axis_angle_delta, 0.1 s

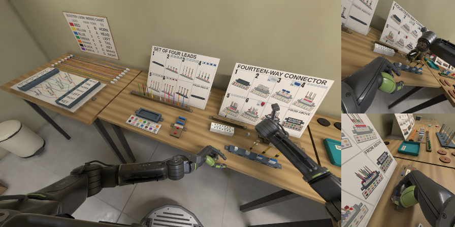R 536 -463 829, 56 -12 -82, -28 -96 -5, 10, tips 16 28 124, 16 63 125, 7 43 69, -10 41 61, -22 40 55. L 350 -192 856, -16 -91 -37, -99 17 0, 7, tips 15 -31 124, 15 -63 125, 7 -43 74, -10 -41 65, -21 -39 60. Base. Head 6 49. Camera 99 7 1427, 66 7 -75, 10 -99 0

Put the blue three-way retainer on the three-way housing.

right position: -0.1 0.0 -0.3; rotation: 0.79 0.25 -0.55 0.4; gripper: 1.3; thumb: -0.1 -0.1 0.0; index: -0.2 0.7 0.1; middle: 0.0 0.0 0.1; ring: 0.0 0.0 0.0; little: 0.0 0.0 0.0
left position: 0.0 0.0 0.0; thumb: 0.1 0.0 0.0; index: 0.0 0.0 0.0; middle: 0.0 0.0 0.0; ring: 0.0 0.0 0.0; little: 0.0 0.0 0.0
base: 0.0 0.0 0.0
